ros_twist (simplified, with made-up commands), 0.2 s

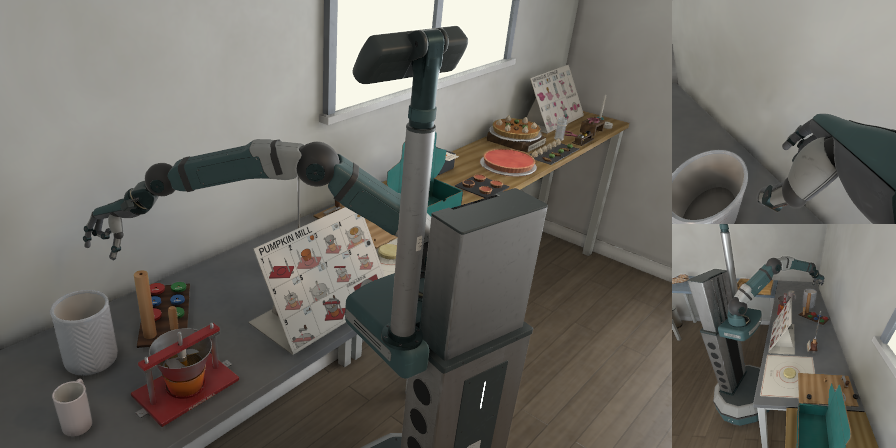R 486 661 258, -12 38 -92, 86 50 9, 43, tips 15 7 124, 15 87 125, 6 44 74. Base. Camera -878 866 1039, 74 -47 -48, -53 -85 2

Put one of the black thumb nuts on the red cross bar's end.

twist: {linear: {x: -0.008, y: -0.070, z: 0.213}, angular: {x: -0.02, y: 0.00, z: -0.02}}
gripper: {position: 0.027}
thumb: {thumb_x: 0.000, thumb_y: 0.015, thumb_z: 0.000}
index: {index_x: 0.000, index_y: -0.030, index_z: 0.001}
middle: {middle_x: 0.000, middle_y: 0.000, middle_z: 0.000}
cmd_vel: {linear: {x: 0.000, y: 0.000}, angular: {z: 0.00}}
